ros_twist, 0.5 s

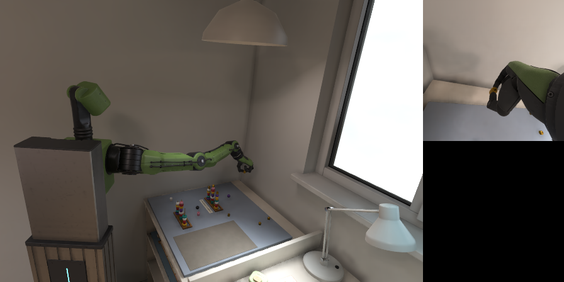R 540 -725 925, 14 -1 -99, 11 -99 2, 3, tips 18 33 106, 18 59 108, 6 43 66, -10 41 59. Base. Camera -880 -464 1624, 94 -3 -33, -1 -100 7

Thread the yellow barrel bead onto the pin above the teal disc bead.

twist: {linear: {x: 0.000, y: 0.000, z: 0.075}, angular: {x: 0.00, y: 0.00, z: 0.00}}
gripper: {position: 0.000}
thumb: {thumb_x: 0.000, thumb_y: 0.000, thumb_z: 0.000}
index: {index_x: 0.000, index_y: 0.000, index_z: 0.000}
middle: {middle_x: 0.000, middle_y: 0.000, middle_z: 0.000}
ring: {ring_x: 0.000, ring_y: 0.000, ring_z: 0.000}
cmd_vel: {linear: {x: 0.000, y: 0.000}, angular: {z: 0.000}}
